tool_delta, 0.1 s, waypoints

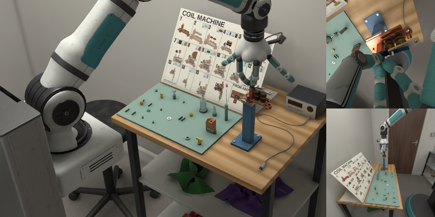R 215 913 1369, 0 100 -1, -52 -1 -85, 4, tips 0 -9 146, 112 -37 130, 6 9 146, -7 7 146, -111 -36 131. Base. Camera 1162, -4 59 81, 100 6 0

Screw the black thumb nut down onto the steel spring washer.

R500500500500500403502t500499501i501500500m500500500r501501500l498499498 B500500500
